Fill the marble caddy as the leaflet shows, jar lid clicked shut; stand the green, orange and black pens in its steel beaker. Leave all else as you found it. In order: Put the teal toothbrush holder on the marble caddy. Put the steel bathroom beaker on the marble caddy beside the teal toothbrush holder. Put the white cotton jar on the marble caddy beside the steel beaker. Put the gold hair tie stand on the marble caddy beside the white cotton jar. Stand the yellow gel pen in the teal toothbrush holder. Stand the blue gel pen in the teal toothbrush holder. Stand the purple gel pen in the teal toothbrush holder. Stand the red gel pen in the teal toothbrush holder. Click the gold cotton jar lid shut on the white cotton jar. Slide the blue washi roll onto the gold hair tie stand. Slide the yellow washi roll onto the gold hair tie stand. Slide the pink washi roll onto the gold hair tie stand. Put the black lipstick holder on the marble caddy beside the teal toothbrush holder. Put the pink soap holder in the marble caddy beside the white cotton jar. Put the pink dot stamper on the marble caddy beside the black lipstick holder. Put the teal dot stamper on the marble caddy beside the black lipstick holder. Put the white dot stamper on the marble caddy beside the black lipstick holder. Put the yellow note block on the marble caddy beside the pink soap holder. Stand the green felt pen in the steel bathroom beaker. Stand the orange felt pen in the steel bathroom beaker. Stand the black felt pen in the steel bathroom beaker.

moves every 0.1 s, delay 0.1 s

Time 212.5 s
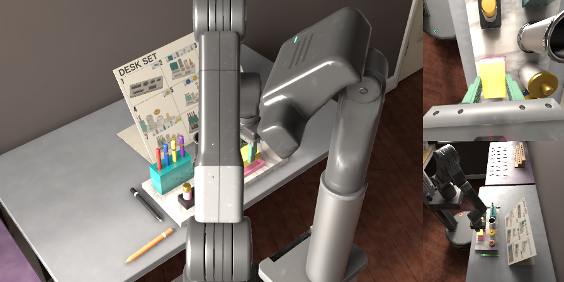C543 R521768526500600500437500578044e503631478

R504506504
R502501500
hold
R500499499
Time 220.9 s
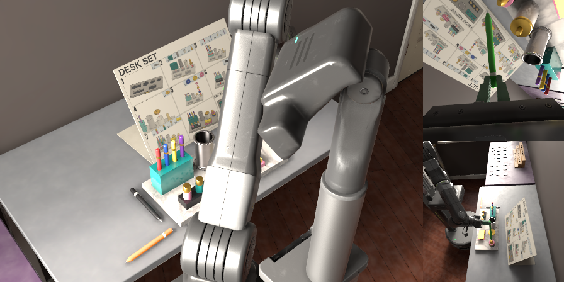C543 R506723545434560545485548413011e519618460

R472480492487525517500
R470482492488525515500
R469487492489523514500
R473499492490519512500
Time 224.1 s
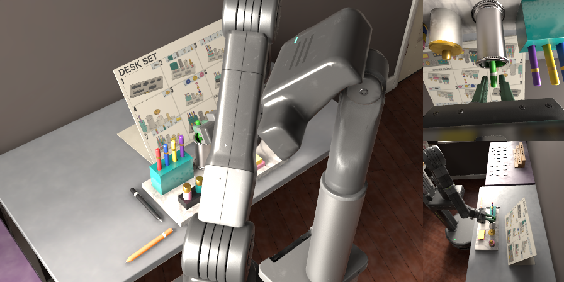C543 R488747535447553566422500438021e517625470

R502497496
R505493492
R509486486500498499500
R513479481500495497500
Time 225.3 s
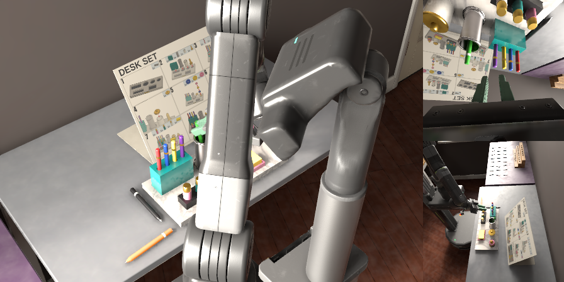C543 R485733509436569533467514407029e508609447

R477520454499470486500
R479522456498470486500
R479524456498470485500
R480527457499470485500
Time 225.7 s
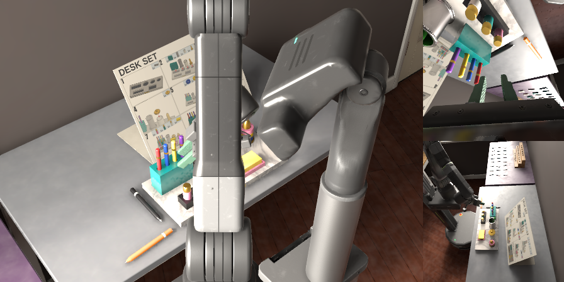C543 R475743490444583503515514402029e499609447

R482532459499470486500
R483538461498471486500
R487540467498475488500
R492538477499480491500
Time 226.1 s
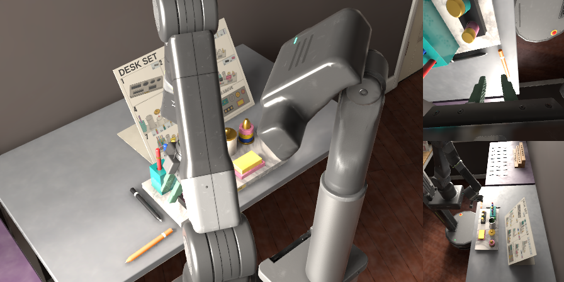C543 R468758473465592482556505417029e483615456

R496531487500486494500
R499522494500492496500
R500512497500496498500
hold
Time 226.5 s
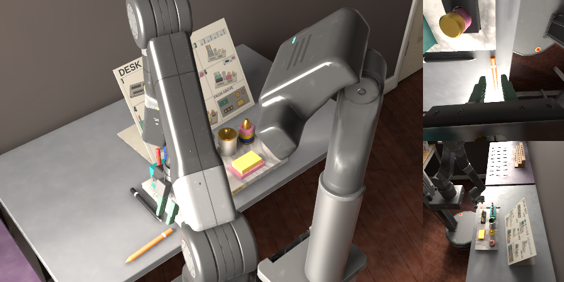C543 R467769470475594477568500427029e475622464

hold
hold
R501507500
R501515500
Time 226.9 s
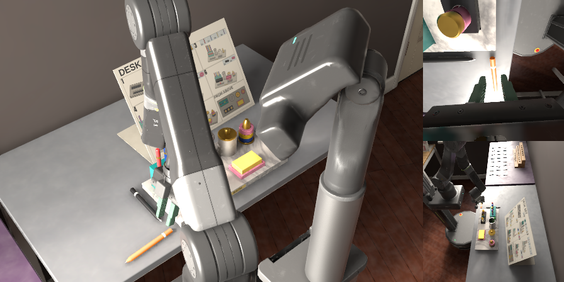C543 R467770470475594477568500427029e475623465

R501522500
R501525500
R501522500
R501515499500501500471
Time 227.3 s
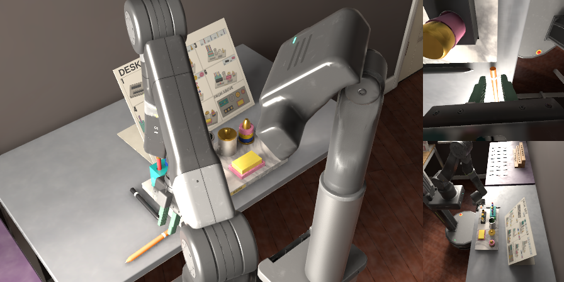C543 R467780470475594477568500427029e472632474

R500508499
R500503499
hold
hold
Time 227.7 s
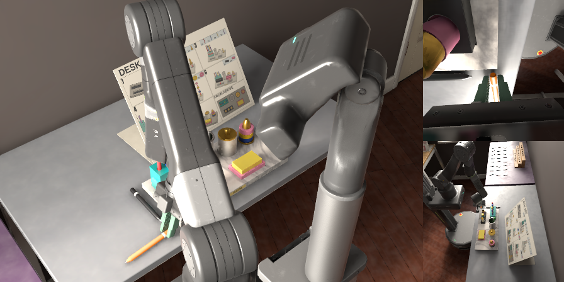C543 R467782470475594477567500426011e472634476

R500500499
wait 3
R500493499
R501484500502499500500
R502471503507494500500
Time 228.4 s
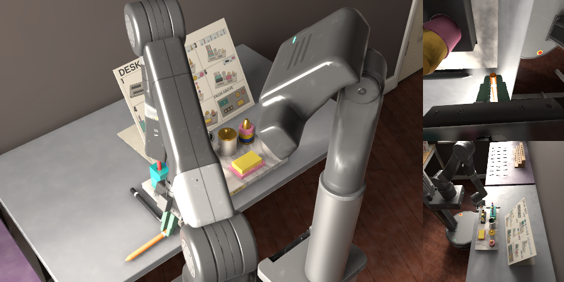C543 R467779470475594478568501426011e473631473

R504460508513489501500
R506454517519484501500
R509454524523481501500
R510457527525480502500
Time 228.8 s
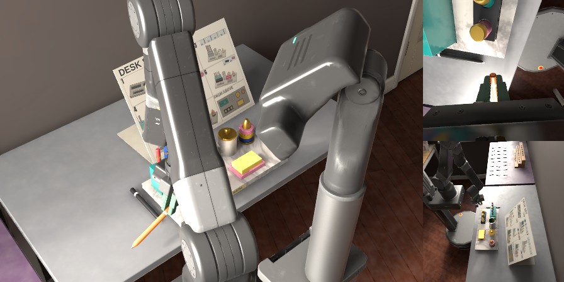C543 R470761478476597498582519446011e480614453

R510461528525480502500
R510467526523482501500
R508471524521483501500
R507476522519485501500
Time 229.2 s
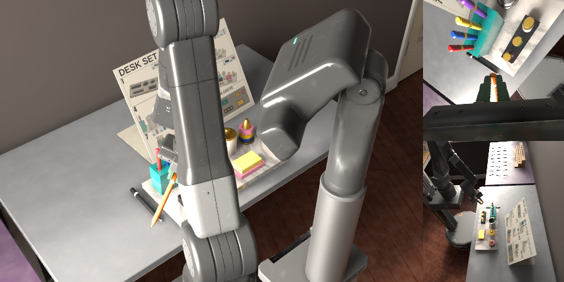C543 R474746489471593524592534481011e489606437

R506479519517487501500
R506481517515488501500
R505482516514489501500
R505483516514489501500
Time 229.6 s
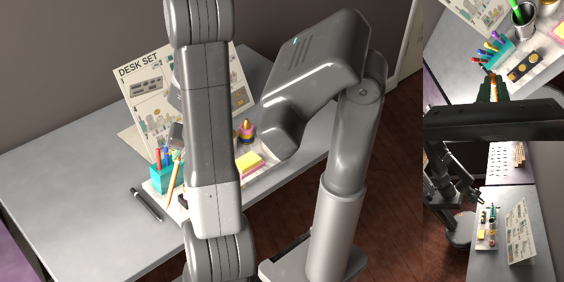C543 R477737497464585539593537506011e495603432

R505482516514488501500
R505480517515488501500
R505480518516487501500
R506478521517486501500
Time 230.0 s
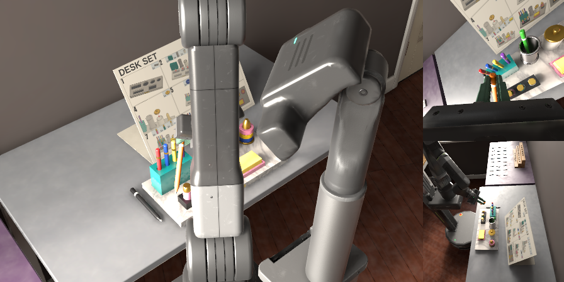C543 R479729505454574549589534531011e500603431

R508476523519484501500
R510472528522482501500
R511470532524481502500
R512474535523482502500
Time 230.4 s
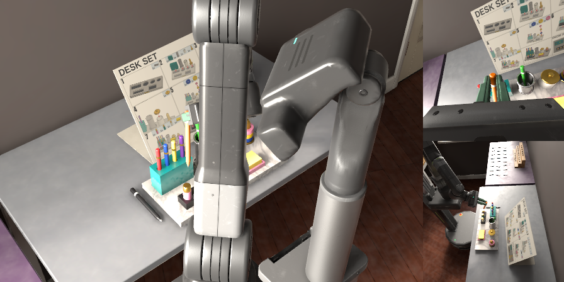C543 R483717517439556556576521561011e507604435

R513481535521484501500
R510496527516487501500
R506509518512491501500
R503514509508495501500
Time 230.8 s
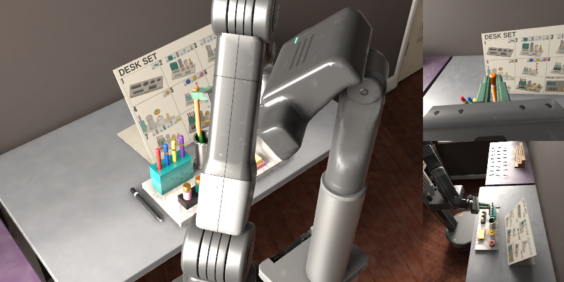C543 R488715529427541555562504578011e514611449

R500511502504497500500
R499506498
hold
R500500499500500500500
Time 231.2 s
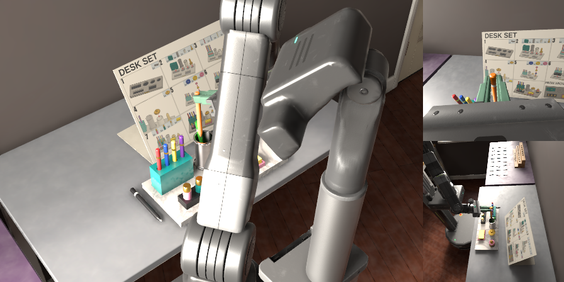C543 R488718530426539555560501580011e516613453

hold
R500500499
R501504497
R502510495501500500500
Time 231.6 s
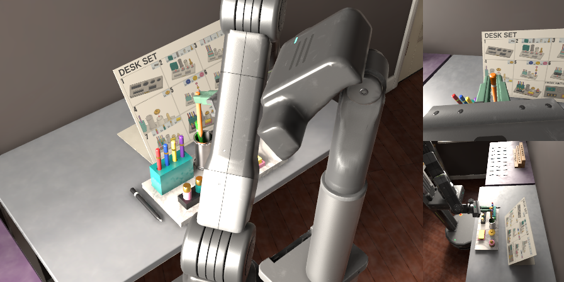C543 R488719530426539554560501580011e517613453

R501517496
R500521498
R499522499
R499522499
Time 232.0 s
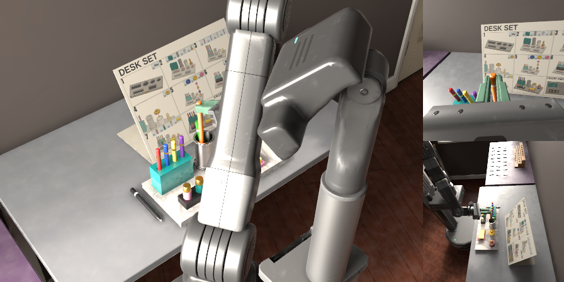C543 R489727529426539555560501580011e520618460

R500523499
R500523499
R500522499
R500522499
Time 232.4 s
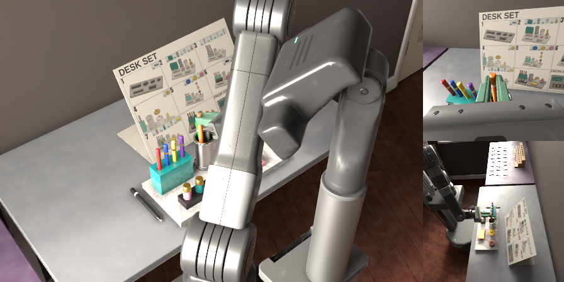C543 R489738529426539555560501580011e523625468

R500519499
R500516499
R499511498
R499507498
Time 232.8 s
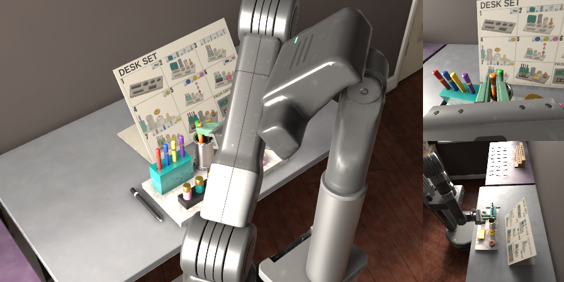C543 R489745529426539555560501580011e525631474

R500503499
R500501499
hold
hold
R500499499500500500510
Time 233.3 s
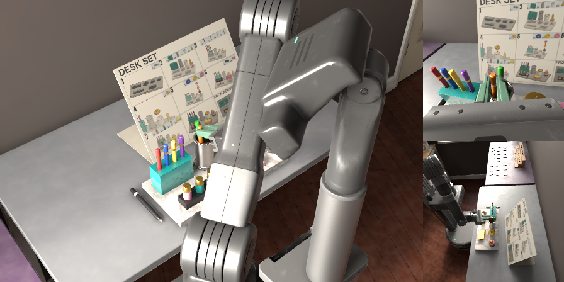C543 R489746529426539555560501580011e526632475

hold
hold
hold
hold
hold
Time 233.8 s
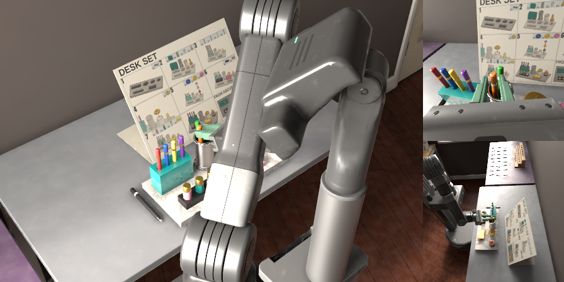C543 R489746529426539555560501580021e526631474

R500499499
R504497495
R510493491500500499500
R517487486498500497500
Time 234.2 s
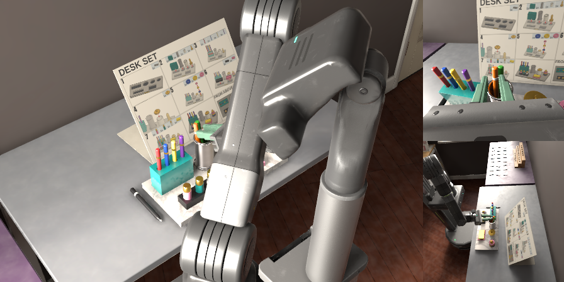C543 R491745527426539555560501580021e527630473

R521480483495500495500
R516472487492501492500
R505468493489501489500
R490474501488501487500
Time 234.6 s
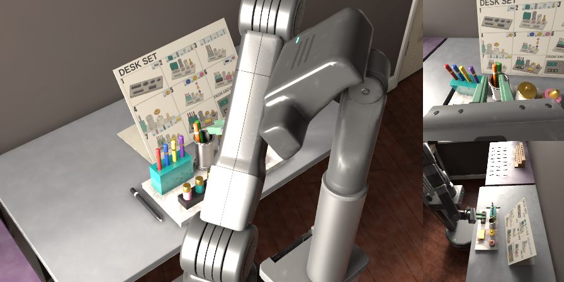C543 R498734522432553550561503579021e521617457

R480484507487501486500
R474495510487502486500
R473503510488502486508
R474507508488502487500
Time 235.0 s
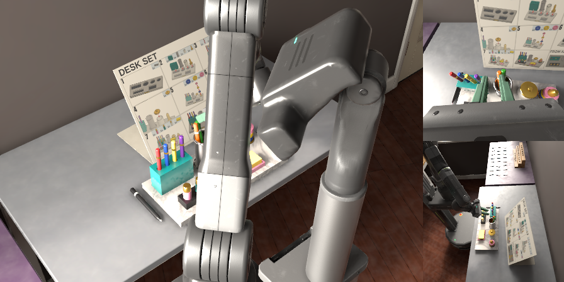C543 R488731526446574539563506577021e506611450

R476508507488502487500
R477509506488502487500
R477509506488502487500
R476510504487502487500
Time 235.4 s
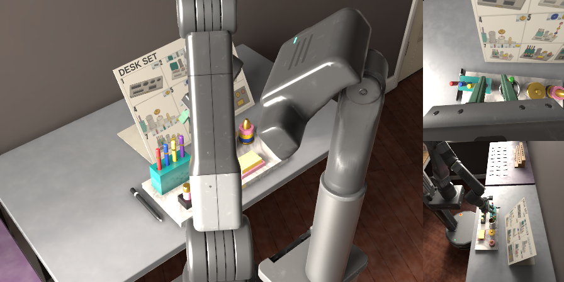C543 R478735529463589525566507575029e494612453

R474512501486502485500
R470514497483502482500
R466515492481503480500
R464516484480503478500
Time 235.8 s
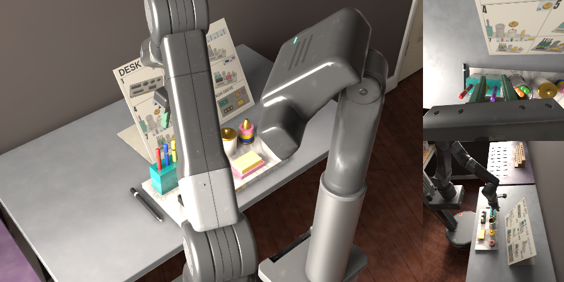C543 R465741529488599501570508571029e479619461

R464516476479503477500
R466517469478503477500
R468519465478503477500
R472527465479503478500
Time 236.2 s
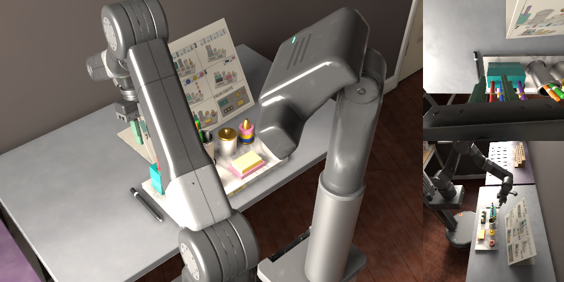C543 R450749517521593469576504565029e459633469

R476534469480503480500
R485536478483503484500
R493533488488502489500
R498524494493501493500
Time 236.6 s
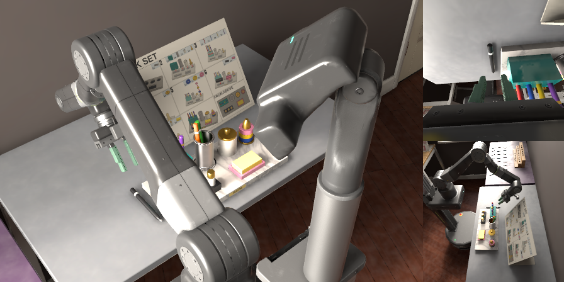C543 R442764507541574447579500562029e444655477

R500515496496500496500
R501507498
hold
hold
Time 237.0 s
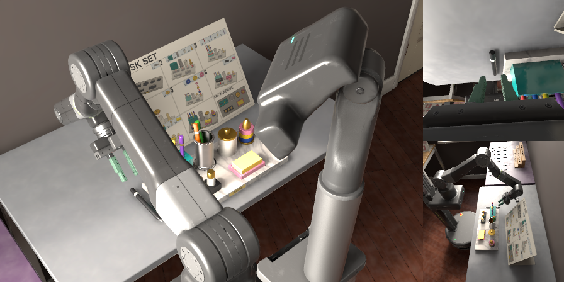C543 R442768507544571445579500562029e441661479

hold
hold
hold
R501499500
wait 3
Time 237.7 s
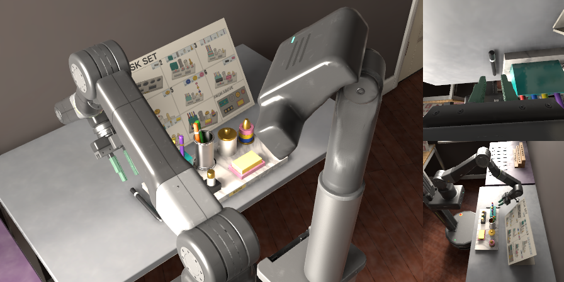C543 R442768507544571445579500562029e442660479

R501507499
R501515499
R501523499
R501525499
R501522499
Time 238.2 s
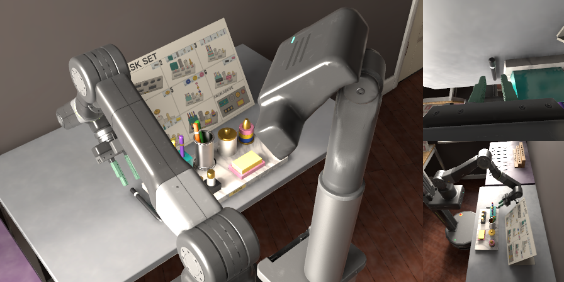C543 R442776507544571444579500562029e440667481

R501515499500500500471
R500508499
R500503499
hold
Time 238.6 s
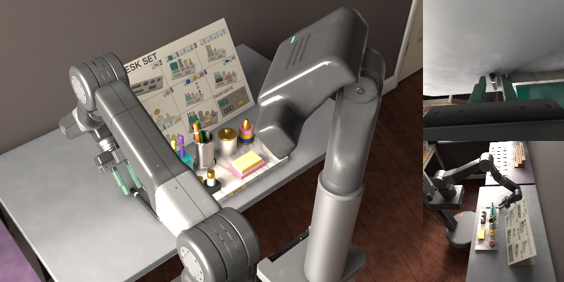C543 R442782507544570444579500562029e439670482

R501500499
hold
hold
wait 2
R500493500
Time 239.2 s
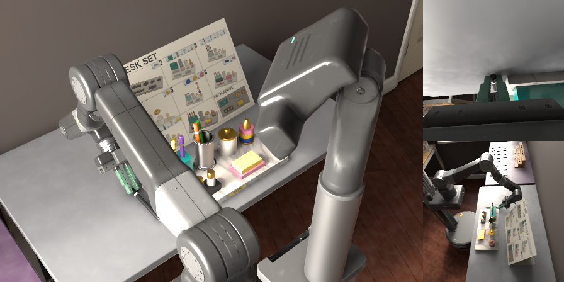C543 R442782507544571444579500562011e439670482

R500485499500500501500
R500472498498500505500
R500461498496500511500
R500451498496500517500
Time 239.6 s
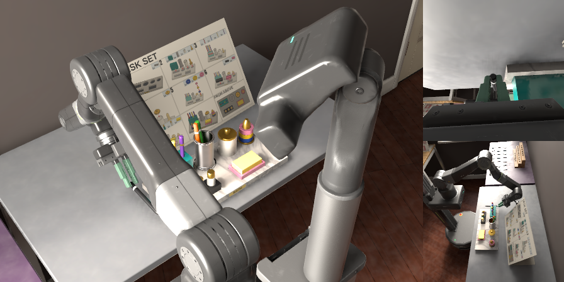C543 R442771506538572443578508562011e443661480

R501445497496500521500
R504442496496499525500
R506442495498498528500
R511444493501498530500
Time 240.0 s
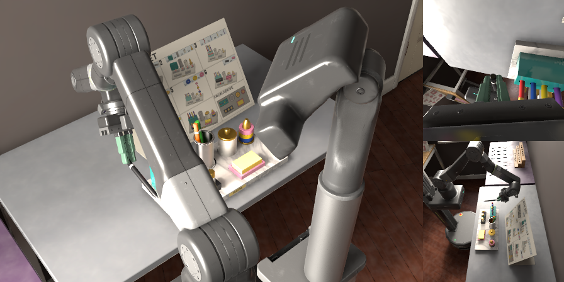C543 R443746505511579440568538562011e458638473

R518448491504498530500
R526456489508497530500
R534465488511497529500
R541474490514497527500
